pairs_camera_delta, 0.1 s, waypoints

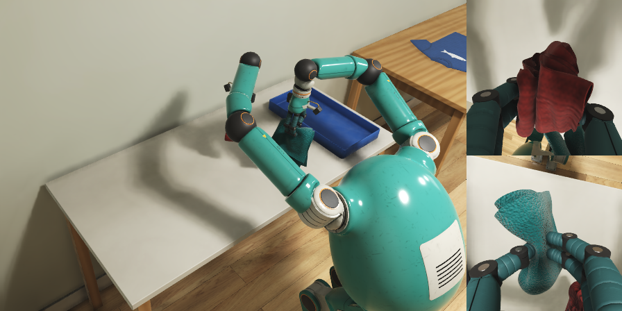R 213 -88 1583, -7 78 62, -60 47 -65, 8, tips 0 -15 144, 12 10 146, -12 10 146. L 20 -116 1646, -16 84 52, 58 -34 74, 10, tips 0 11 144, 12 -16 146, -12 -15 146. Base. Camera 1976, 5 -76 -65

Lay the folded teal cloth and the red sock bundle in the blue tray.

R: position x=+0 y=+0 z=+1 rotation rx=-0.1 ry=+0.0 rz=+0.2 grip=-8 thumb thumb_x=+0 thumb_y=+23 thumb_z=-13 index index_x=+0 index_y=-21 index_z=-10 middle middle_x=+0 middle_y=-21 middle_z=-11 | L: position x=+1 y=+0 z=+1 rotation rx=-0.2 ry=+0.3 rz=+0.4 grip=-10 thumb thumb_x=+0 thumb_y=-25 thumb_z=-14 index index_x=+0 index_y=+22 index_z=-9 middle middle_x=+0 middle_y=+20 middle_z=-9 | base forward=+39 left=-60 turn_left=-5.1
